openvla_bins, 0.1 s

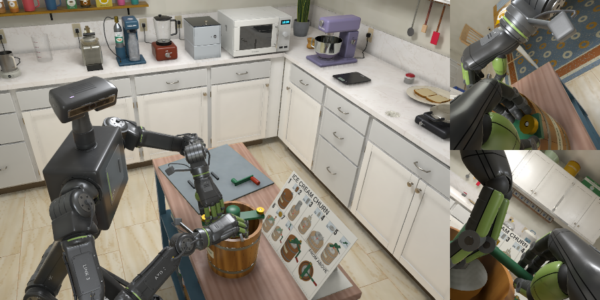R 47 266 1274, 59 41 70, 61 -79 -6, 6, tips 15 35 124, 21 60 125, 3 54 126, -12 52 122, -28 54 109. L -68 230 1338, -1 84 54, -47 -48 74, 32, tips 15 -23 124, 21 -71 125, 4 -70 125, -12 -71 122, -28 -72 109. Base. Camera 1946, 1 -84 -54

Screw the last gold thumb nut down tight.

128 128 128 128 128 128 0 128 128 128 128 128 128 128 128 128 128 128 128 128 128 128 128 128 128 127 116 120 85 128 128 128 128 128 128 128 128 128 128 128 128 128 128 128 128 128 128
